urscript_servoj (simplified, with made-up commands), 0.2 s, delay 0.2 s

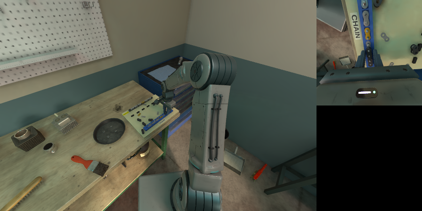R joints 14 30 21 107 -14 45 68, 548 22 44, 1 0 -100, 80 59 1, 21. Torso joints 528. Base. Camera 6 141 643, 71 -8 -70, -11 -99 0
servoj([0.2371, 0.5282, 0.3589, 1.8692, -0.2476, 0.7818, 1.1879])
rq_move(205)
set_torso([0.528])
set_base([0.000, 0.000, 0.0000])

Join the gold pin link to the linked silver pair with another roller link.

servoj([0.1994, 0.5743, 0.3805, 1.7226, -0.2570, 0.8876, 1.1303])
